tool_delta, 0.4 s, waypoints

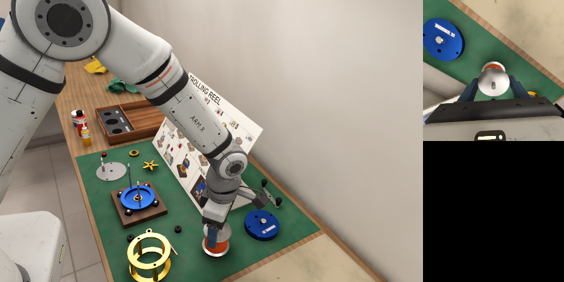R 55 580 480, 0 100 0, -35 0 -94, 69. Base. Camera 1450, 4 55 83, 100 -7 0

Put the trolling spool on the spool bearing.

R500500490500500500489 B500500500
